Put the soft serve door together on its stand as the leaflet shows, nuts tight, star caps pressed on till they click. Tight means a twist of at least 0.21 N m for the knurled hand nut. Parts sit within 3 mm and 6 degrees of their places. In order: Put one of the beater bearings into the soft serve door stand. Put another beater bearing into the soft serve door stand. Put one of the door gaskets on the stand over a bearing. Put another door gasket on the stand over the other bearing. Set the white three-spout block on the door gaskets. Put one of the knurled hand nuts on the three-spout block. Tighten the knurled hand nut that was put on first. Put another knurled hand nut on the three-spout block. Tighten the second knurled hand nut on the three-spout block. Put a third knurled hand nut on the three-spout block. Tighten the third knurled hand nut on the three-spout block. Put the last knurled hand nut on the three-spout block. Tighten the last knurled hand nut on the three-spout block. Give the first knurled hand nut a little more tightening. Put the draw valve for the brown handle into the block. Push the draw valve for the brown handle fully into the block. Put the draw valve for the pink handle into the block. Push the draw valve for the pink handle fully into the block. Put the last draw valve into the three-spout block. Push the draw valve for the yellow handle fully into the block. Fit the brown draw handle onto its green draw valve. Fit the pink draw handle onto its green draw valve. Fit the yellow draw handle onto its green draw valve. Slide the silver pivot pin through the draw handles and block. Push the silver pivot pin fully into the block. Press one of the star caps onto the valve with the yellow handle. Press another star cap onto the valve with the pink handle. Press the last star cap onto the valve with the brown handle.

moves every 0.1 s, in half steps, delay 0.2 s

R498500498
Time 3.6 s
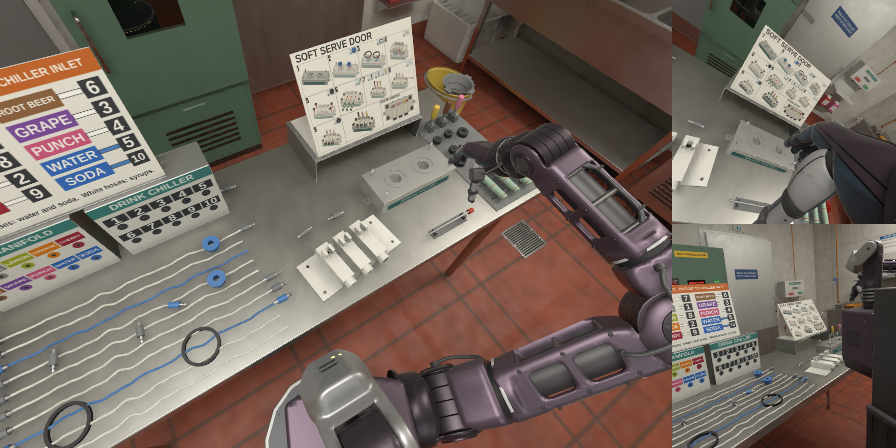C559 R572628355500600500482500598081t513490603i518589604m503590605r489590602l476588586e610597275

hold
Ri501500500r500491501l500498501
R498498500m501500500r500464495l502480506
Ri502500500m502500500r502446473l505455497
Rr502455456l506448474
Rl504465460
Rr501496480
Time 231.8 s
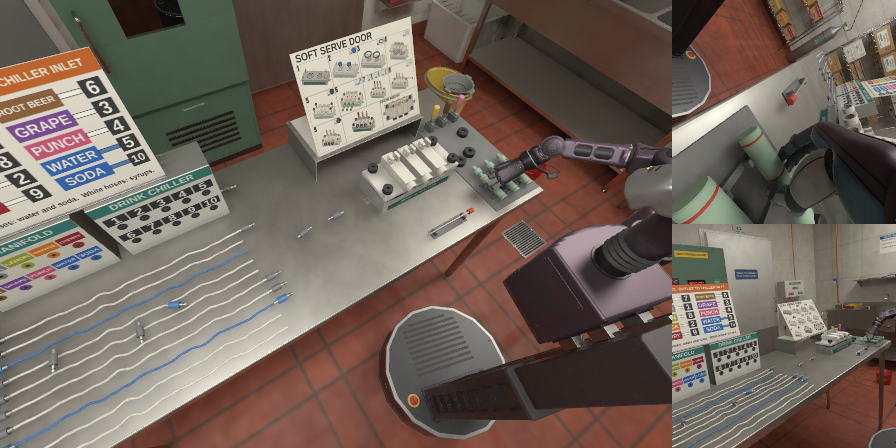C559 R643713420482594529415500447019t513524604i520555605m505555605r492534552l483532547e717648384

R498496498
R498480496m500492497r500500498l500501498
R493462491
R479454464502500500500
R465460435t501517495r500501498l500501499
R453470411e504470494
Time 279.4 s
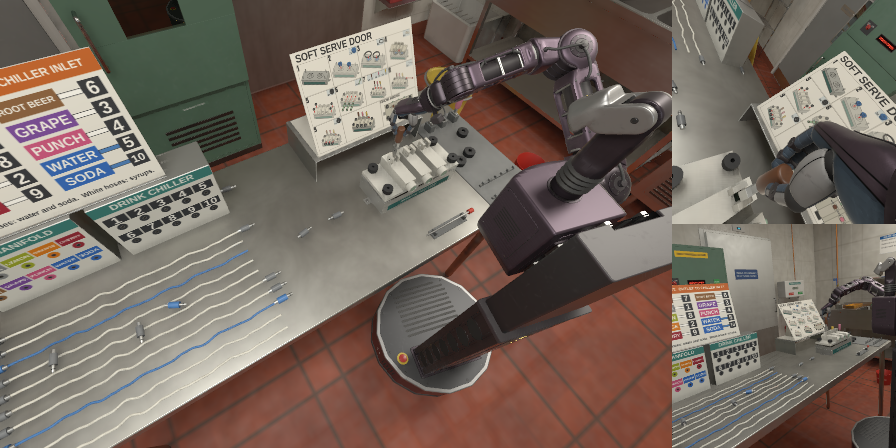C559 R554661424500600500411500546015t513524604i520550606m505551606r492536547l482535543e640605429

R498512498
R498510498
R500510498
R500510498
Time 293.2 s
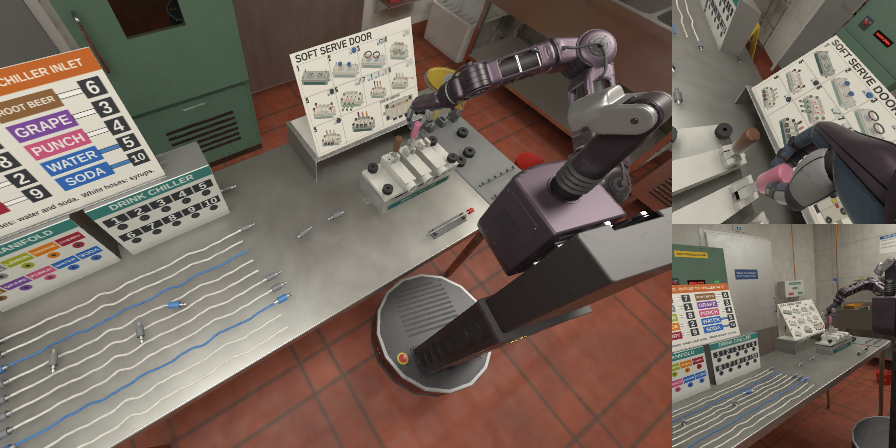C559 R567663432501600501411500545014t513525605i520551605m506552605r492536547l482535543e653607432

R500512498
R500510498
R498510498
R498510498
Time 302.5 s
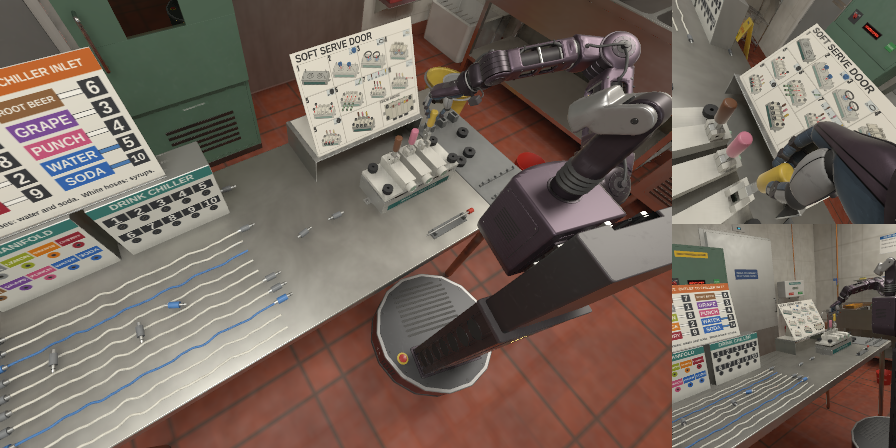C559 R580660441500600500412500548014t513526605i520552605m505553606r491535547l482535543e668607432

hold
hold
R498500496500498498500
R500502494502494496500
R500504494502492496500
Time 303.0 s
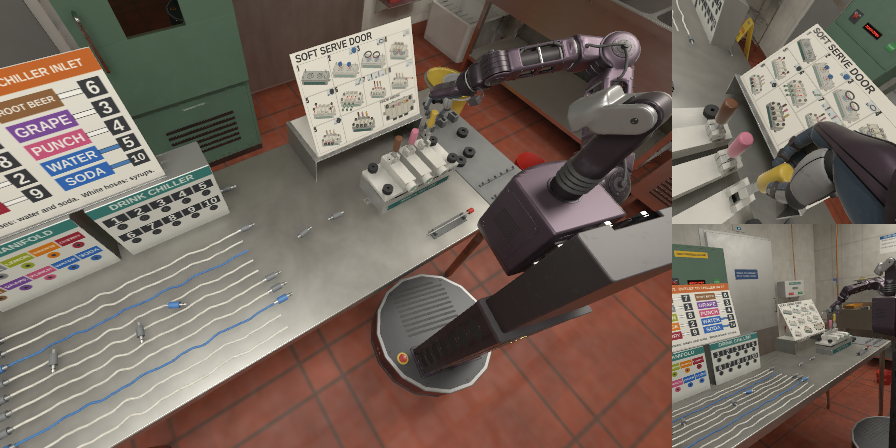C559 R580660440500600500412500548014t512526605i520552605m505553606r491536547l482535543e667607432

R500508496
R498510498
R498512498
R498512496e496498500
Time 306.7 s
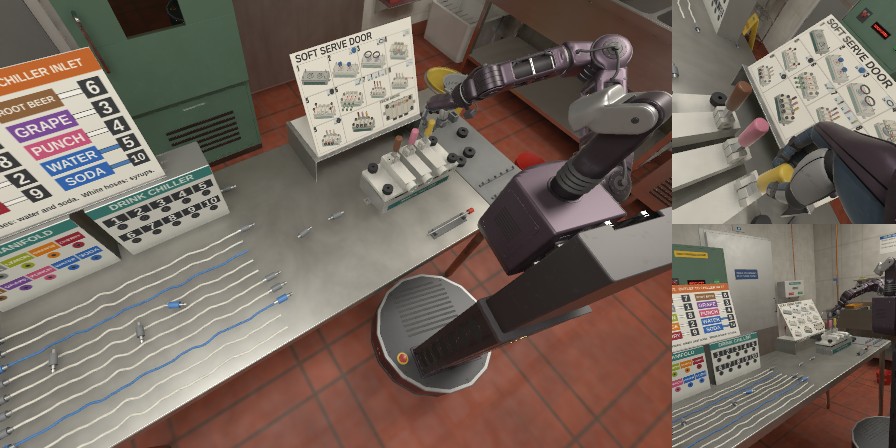C559 R580669440502600503411501546014t512525605i520551605m505553606r491536547l482535543e666610434

hold
hold
R498500498
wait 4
Rt501513496i499494498m500493497
Rt500503499i500499499m500498499
Rt500498500i500502500m500502500
Rt500497500i500504500m500504500
Rt500494500i500507500m500507500r500500501l500500501
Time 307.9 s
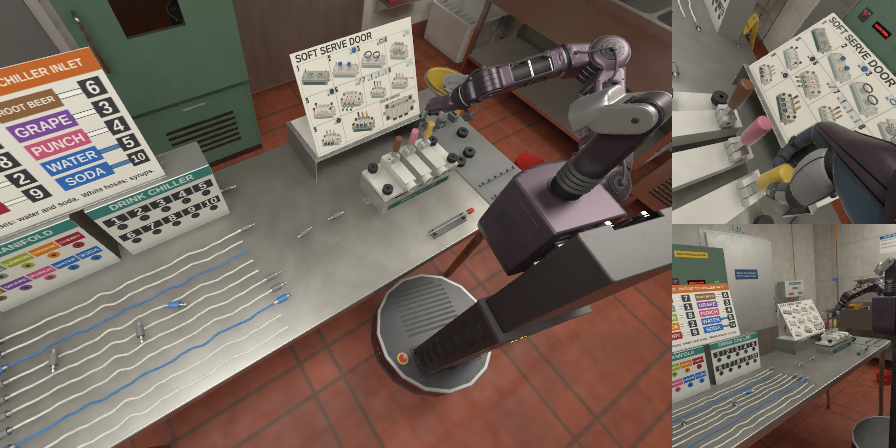C559 R580670440502600503411501546016t512524605i520552605m505553606r491536547l482535543e665611435

Rt500490499i500510500m500510499l500500502
Rt500493499i500507500m500507499r500498505l500499502
Rt500497499m501503499r500499503l501498505
Rr500497504
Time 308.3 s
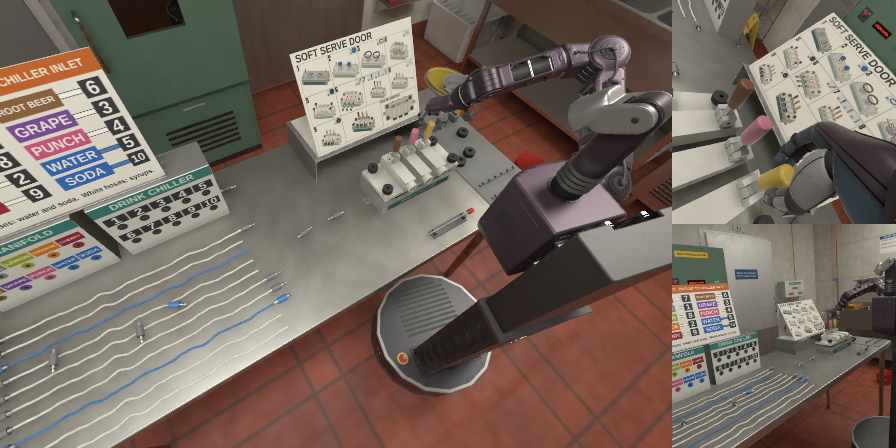C559 R580670440502600503411501546032t512517605i520560605m505562606r491536548l482535544e665611435

Rt501501500r500498503l500500503
R500494498r500499503l500500502
R500480498
R500462498
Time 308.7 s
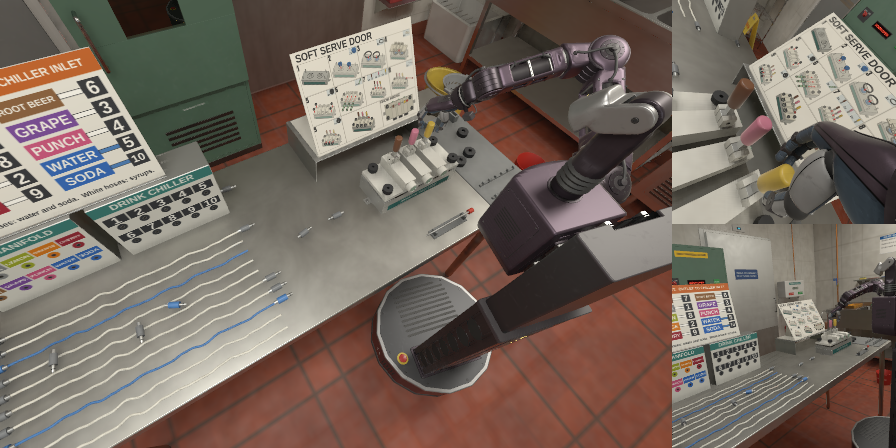C559 R580670440502600503411501546034t512516604i520562605m506563605r492533553l482533548e665611435

R498444498r500501501
R498438498t500504500i500496500m500496500l500500501
R498446496
R498464498i500496500m500496500
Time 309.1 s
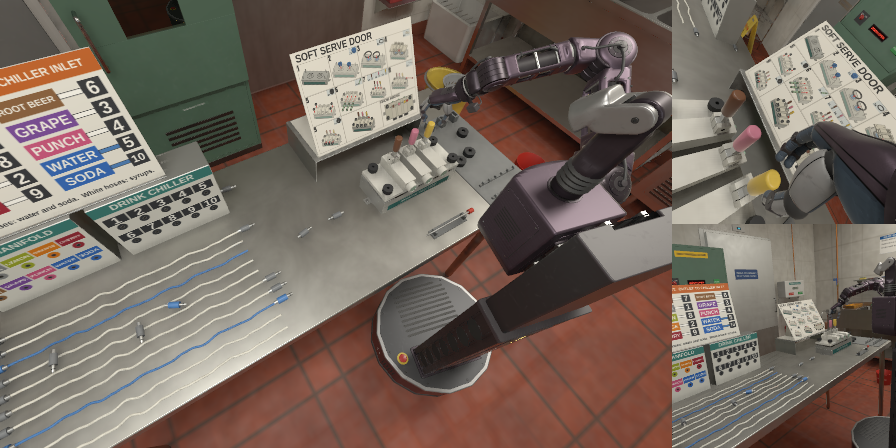C559 R580662440502600503411500546034t513516604i520562605m506563605r492533555l482533550e667608433

R498482498t500503500i500496500m500496500
Rt500503500m500496500
Rt500501500i500500501m500499500
Rt500504499i500498499m500498499l501500499
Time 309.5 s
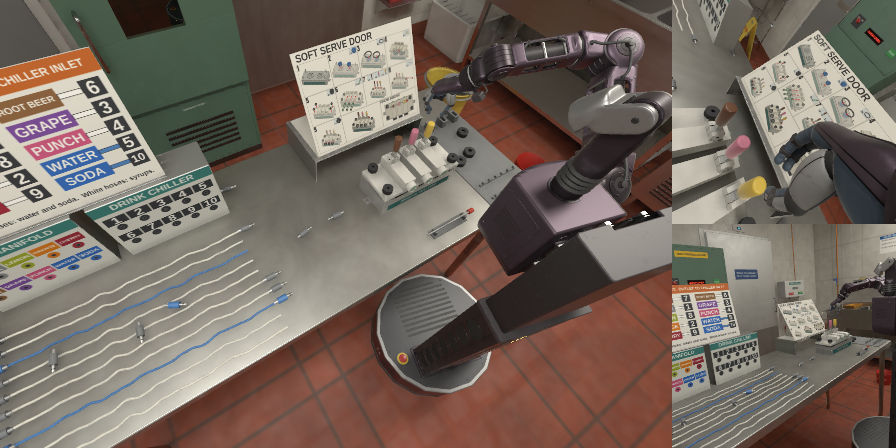C559 R580656440502600503411501546025t513520604i520557605m506558605r492534555l482533550e667605431

Rt500499500i500499500m499500500l501500500
Rt500506499i499495499m500496499r500500499l500500499 B495500500
Rt501512497i499494498m500494498r500500497l500500498 B485500500
Rt500499501i500501500m500500501r500500499l500500499 B471500500
Rt499496502r500500501l500500501 B458500499
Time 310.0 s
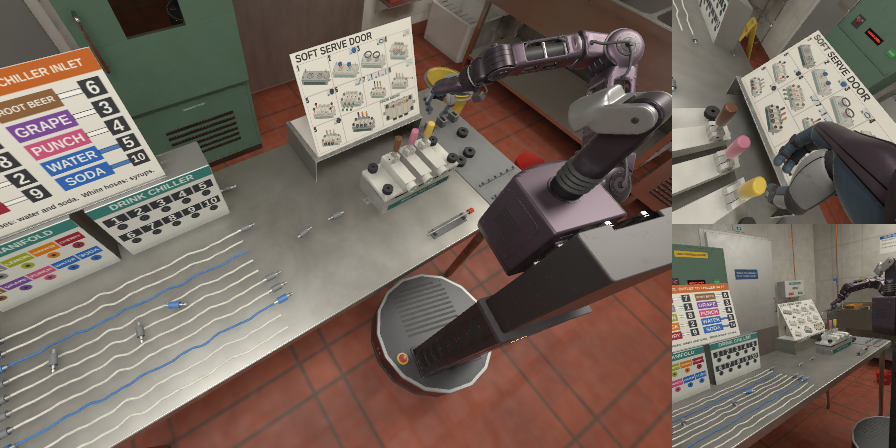C559 R580656440502600503411501546020t513523604i520555605m505556605r492534555l482533550e667605431

Rt499493502 B447500499
B441500499
B438500499
R498500500 B438500499
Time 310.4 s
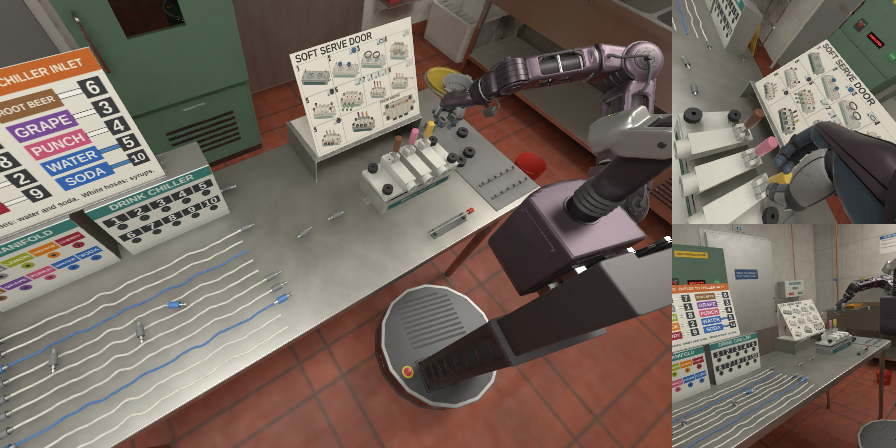C559 R585656423502600503411501546019t513524605i520555605m505555605r492534555l482533550e672605415

B441500499
B449500499
B459500499
B471500499
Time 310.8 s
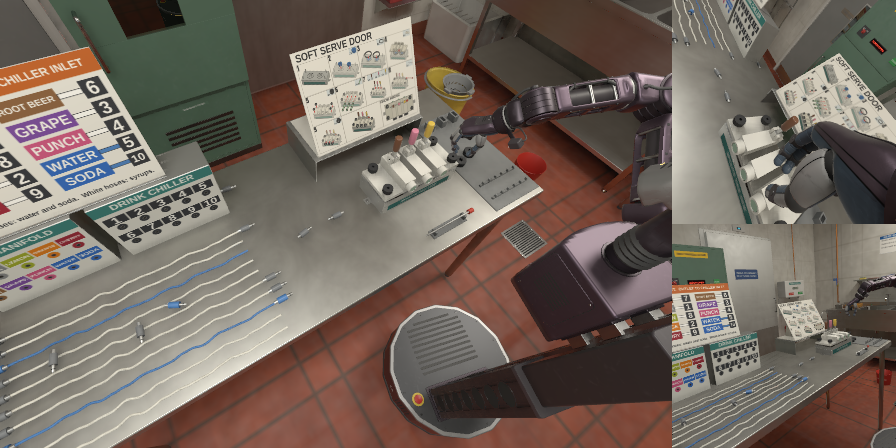C559 R593656399502600503411501546020t513523604i520556605m505555605r492534555l482533550e680605390

B486500500
hold
hold
hold
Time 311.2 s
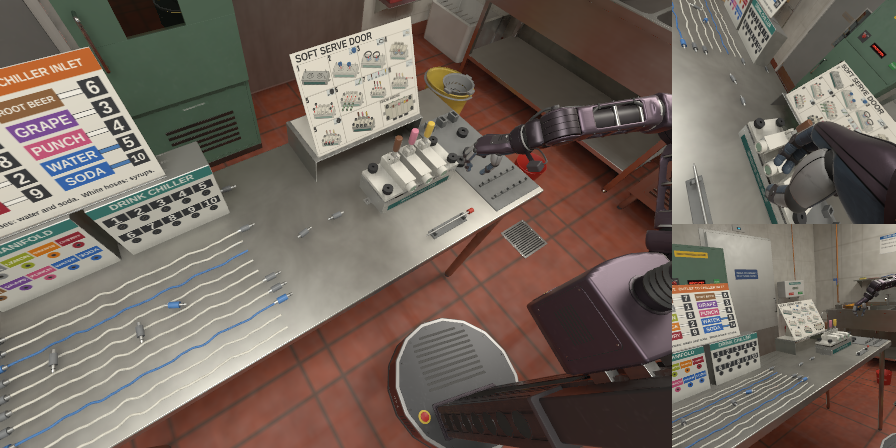C559 R597655386502600503411500546020t513523604i520556605m505555605r492534555l482533550e684605378

hold
hold
hold
hold
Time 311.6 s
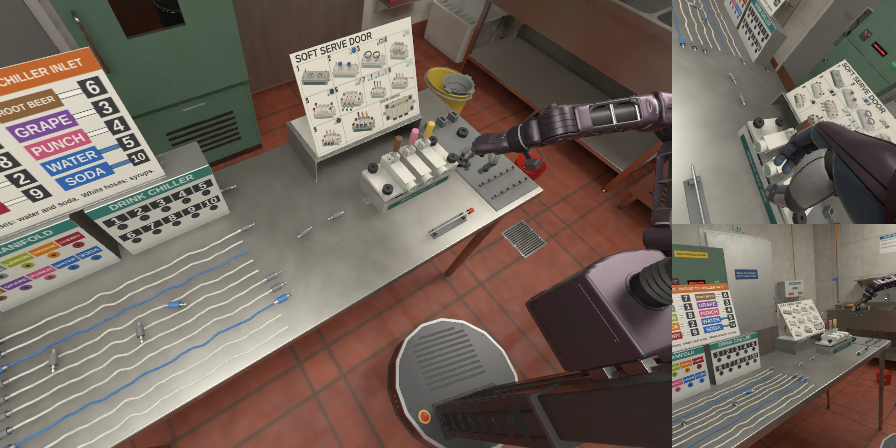C559 R597656387502600503411501546020t513523604i520556605m505555605r492534555l482533550e684605378

R502518498500506500500
R508540497500514500500
R514568497498522500500
R518590499498528502500
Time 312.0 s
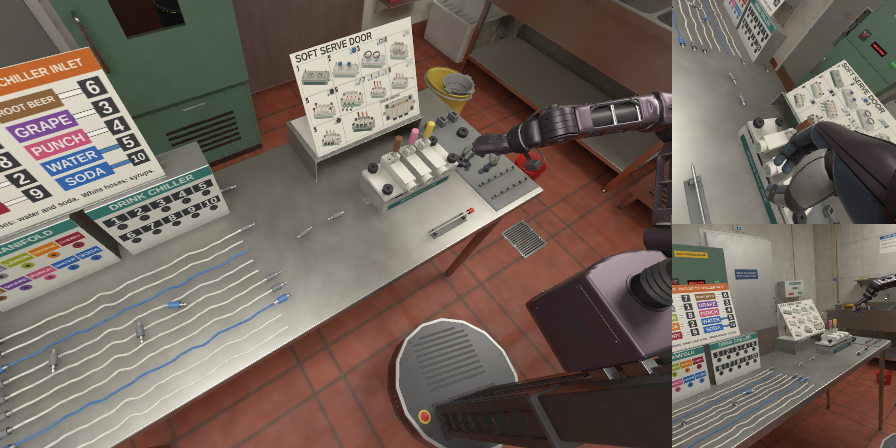C559 R597657387502600503412500547020t513523604i520556605m505555605r492534555l482533550e684605378

R520604498498532502500
R520610498500534502500
R520612498500536502500e478556526
R520608498498536502500e476562524
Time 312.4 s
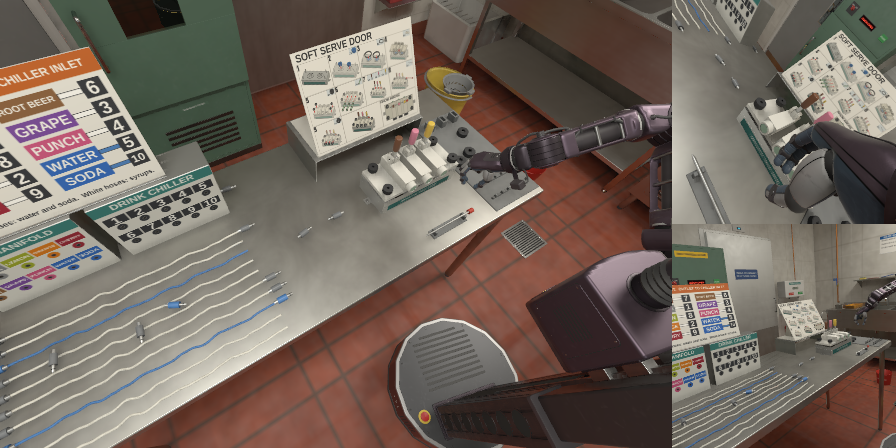C559 R601673387501600501422500562020t513523604i520556605m505555605r492534555l482533550e683611381

R520604498498534500500e476568522
R520596498498530500500e483572519
R512572497500520500500e487558513
R506550498502510500500e493540509
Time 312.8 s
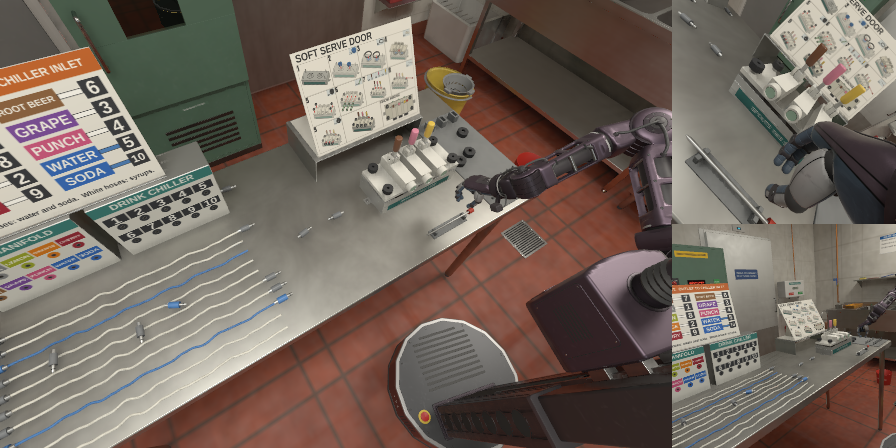C559 R605695387501600500439500580020t513523604i520556605m505555605r492534555l482533550e679624386

R500526498502504500500e494520504
Re500506502
hold
hold
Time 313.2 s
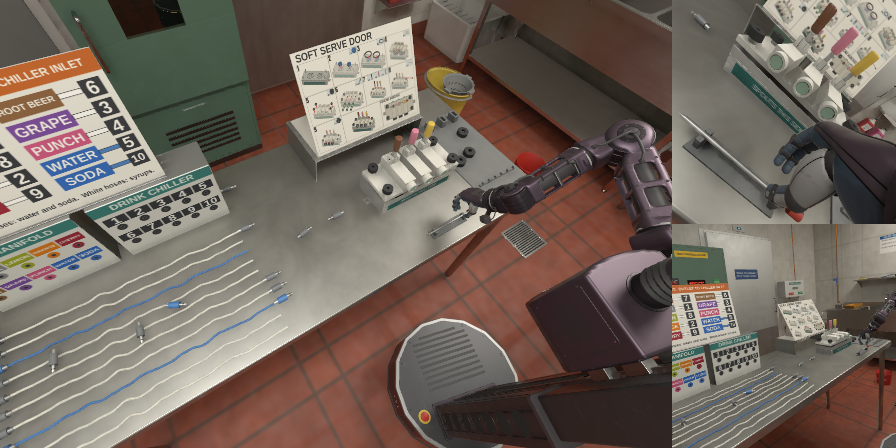C559 R607707387500600500447500585020t513523604i520556605m505555605r492534555l482533550e677633388

hold
R500514496
R500530496
R500538496
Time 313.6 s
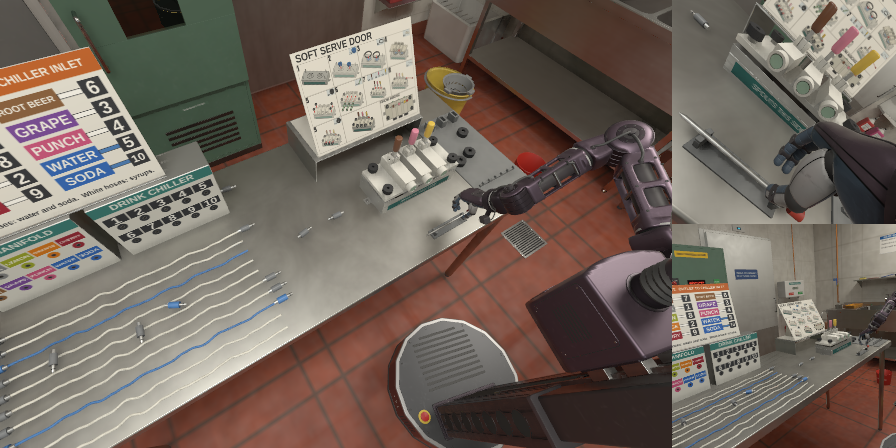C559 R607707387500600500447500585020t513523604i520556605m505555605r492534555l482533550e677633388

R500530498
R500518498
hold
hold
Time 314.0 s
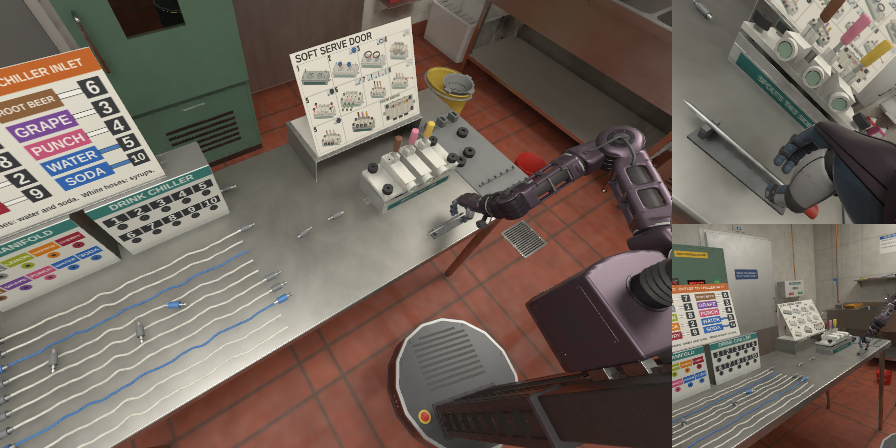C559 R607713387500600500447500585020t513523604i520556605m505555605r492534555l482533550e676638389

Rt500505500i500496500m500495500
R498500498
Rt500505500i500496500m500494500
Rt500505500i500496500m500494500
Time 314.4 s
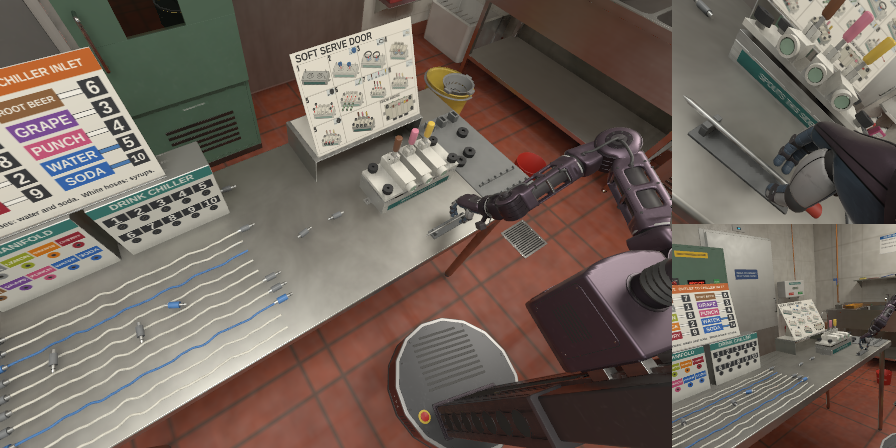C559 R607714387500600500447500585017t513525604i520554605m505553606r492534555l482533550e676639389

Rt500504500i500496500m500494500
Rt500504500i500496500m500494500
Rt500505500i500495500m500494499
Rt500500499i500495500m500499499
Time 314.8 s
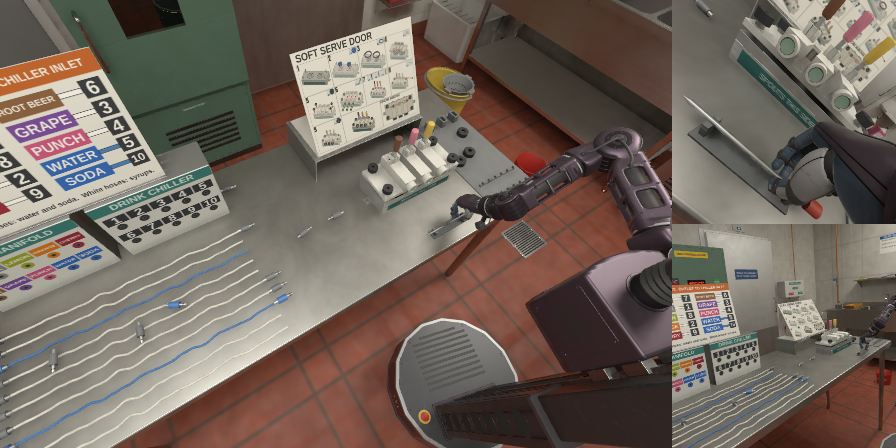C559 R607714387500600500447500585006t513530605i520549605m505547606r492534555l482533550e676639389

Ri500495500
Rt500505499i500499500m500496499
Rt500509498i499499499m500495498r500500499l501500498
Rr500500497
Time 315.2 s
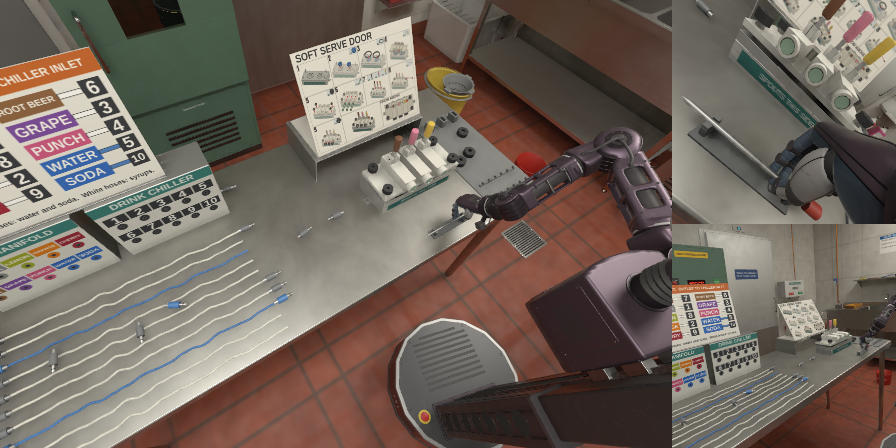C559 R607714387500600500447500585004t513529604i520545606m505546606r492534555l482533550e676639389

hold
Rt501507498l500500498
Ri500498499r500501498
hold
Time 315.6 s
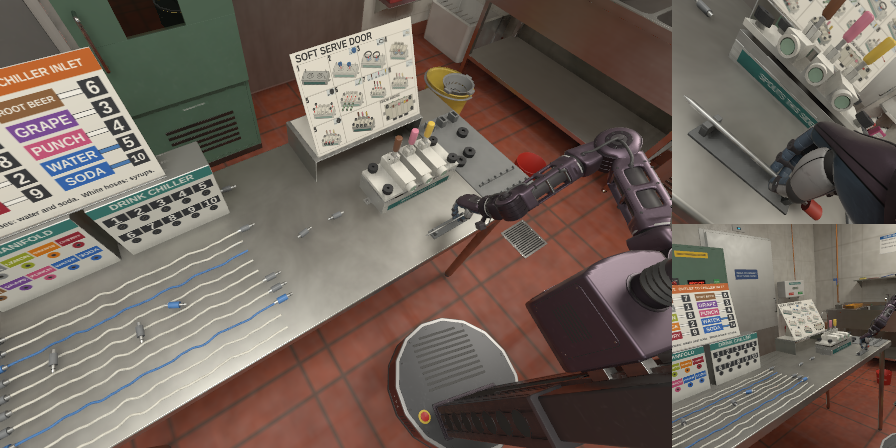C559 R607714387500600500447500585003t513531605i520546605m506545606r492534553l482533548e676639389

R500492498
R498480498l500501499e504480500
R498466498e504468498
R498456496e508462497
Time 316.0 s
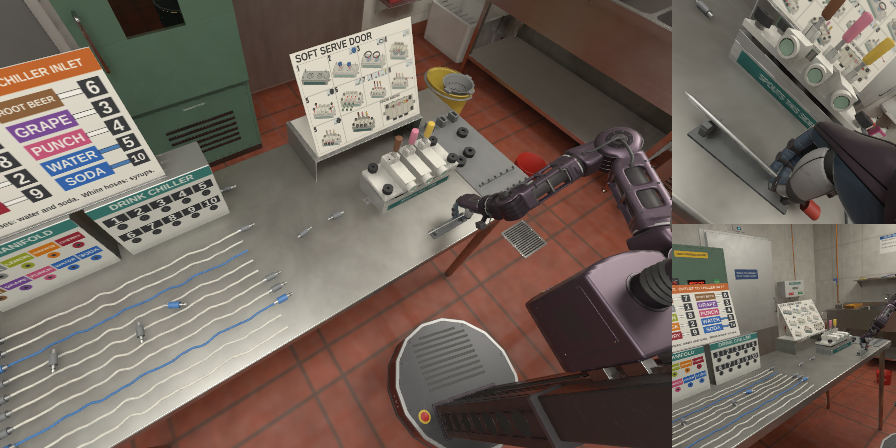C559 R607713387500600500447500585003t513531605i520546605m506545606r492535551l482533547e676639389

R500454498e510464495
R498460498e506470496
R498476498e506482498
Re504492500
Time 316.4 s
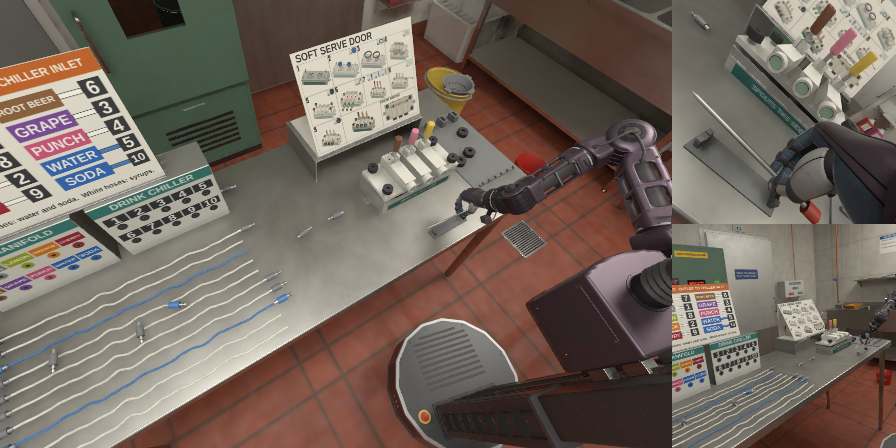C559 R607705387500600500447500585003t513531605i520546605m506545606r492535551l482534546e677632388

hold
R500498498
hold
B501499500
B508495500
B520486500
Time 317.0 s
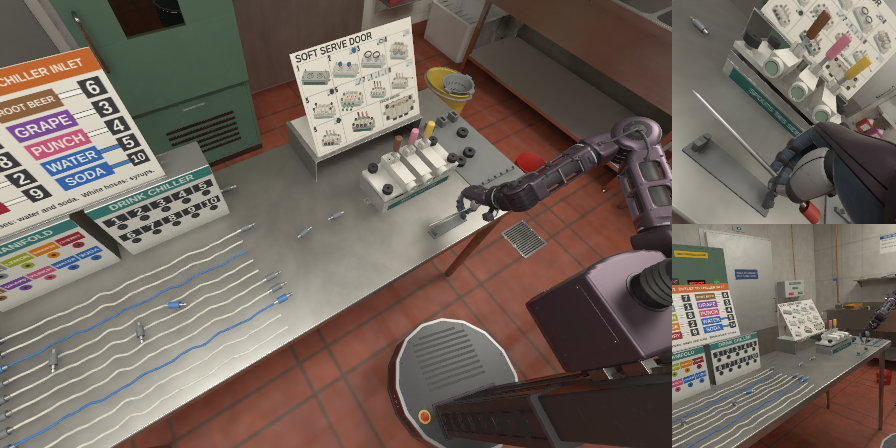C559 R607703387500600500447500585003t513531605i520546605m506545606r492535551l482534546e678630388

B532477501
B540471501
B541470501
B536474501
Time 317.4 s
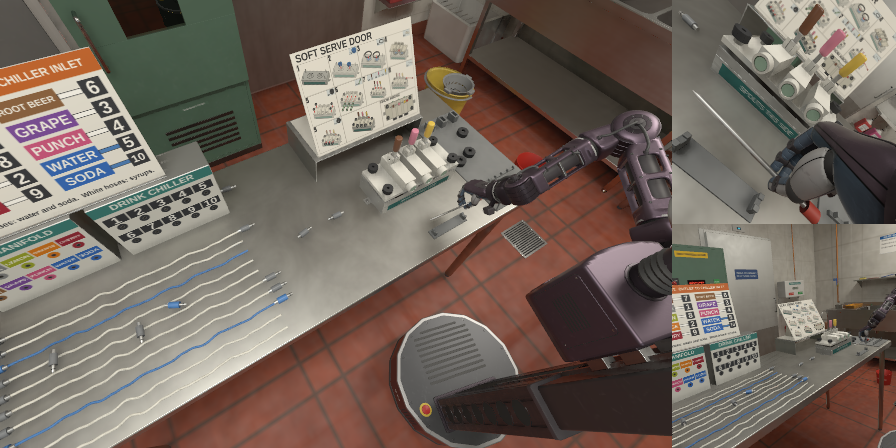C559 R610702394501600501447500585003t513531605i520546605m506545606r492535551l482534546e680630396

B526481501
B512491500
hold
hold
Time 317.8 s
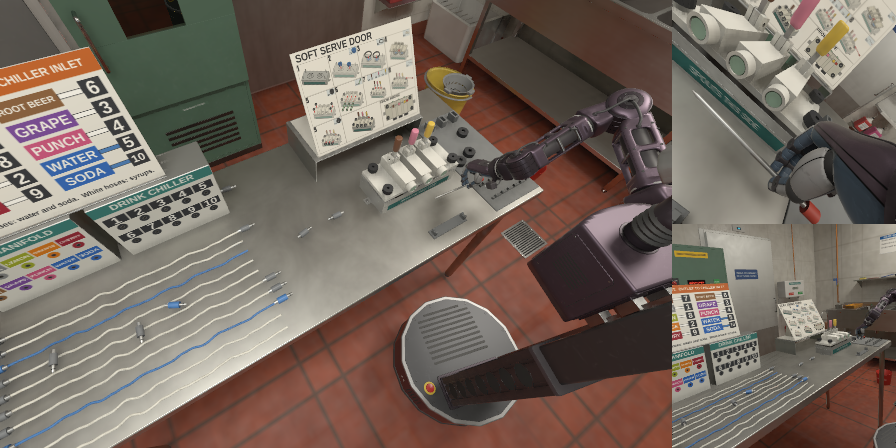C559 R616703413500600500447500585003t513531605i520546605m506545606r492535551l482534546e686630414

hold
hold
hold
hold
